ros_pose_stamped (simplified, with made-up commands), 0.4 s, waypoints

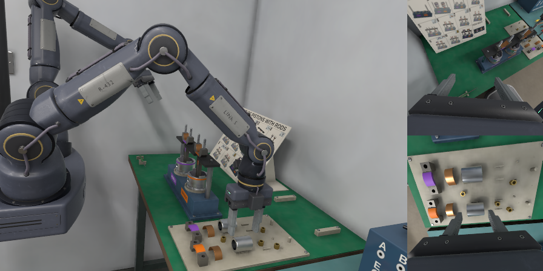R 551 -332 64, 0 0 -100, 100 -3 0, 60. L 451 284 298, 47 -33 -82, -57 -82 0, 92. Base. Camera 152 -910 484, 39 88 -25, 92 -38 10
right_pose: {position: {x: 0.5514, y: -0.3319, z: 0.0642}, orientation: {x: -0.719, y: -0.695, z: 0.002, w: 0.001}}
right_gripper: {position: 0.0603}
left_pose: {position: {x: 0.4509, y: 0.2845, z: 0.2977}, orientation: {x: 0.911, y: -0.284, z: 0.287, w: 0.089}}
left_gripper: {position: 0.0917}
base: {forward: 0.0000, left: 0.0000, turn_left: 0.000}

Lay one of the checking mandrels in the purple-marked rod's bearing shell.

right_pose: {position: {x: 0.5523, y: -0.3334, z: 0.0351}, orientation: {x: -0.719, y: -0.695, z: -0.002, w: 0.002}}
